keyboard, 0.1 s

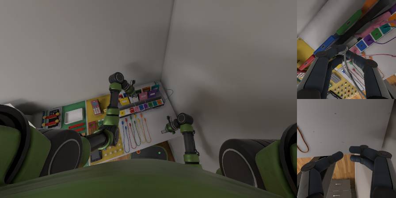R 160 880 183, 0 100 0, 95 0 31, 13, tips 0 -16 130, 12 14 130, -12 15 131. L -130 777 444, 6 98 17, 88 3 -47, 0, tips 0 2 141, 12 -9 147, -12 3 141. Base. Head 3 62. Camera 953, 0 88 47, 100 0 0

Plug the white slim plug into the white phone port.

R> a17 f4 w10 i1 L> a1 w1 thumb 0 16 9 index 0 -16 8 middle 0 -8 5
